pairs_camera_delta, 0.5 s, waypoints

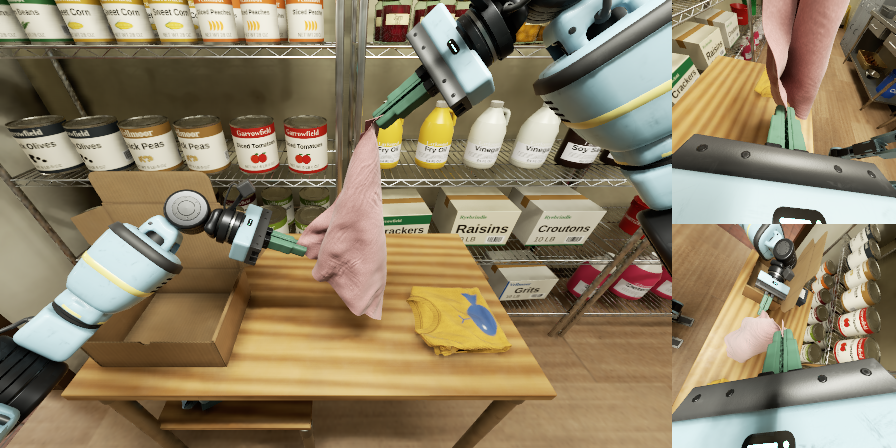R 69 -151 365, -71 44 55, -40 -89 20, 2. L -72 49 520, 90 33 28, 1 64 -77, 2. Base. Head 0 36. Camera 1441, 0 -81 -59

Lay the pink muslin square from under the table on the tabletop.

R: position x=+25 y=+15 z=+28 rotation rx=+18.1 ry=-2.8 rz=-26.3 grip=-1 | L: position x=-34 y=-31 z=-9 rotation rx=+6.5 ry=-12.6 rz=+12.9 grip=-2 | base forward=+0 left=+0 turn_left=+0.0 | head pan=+0.0 tilt=+0.1
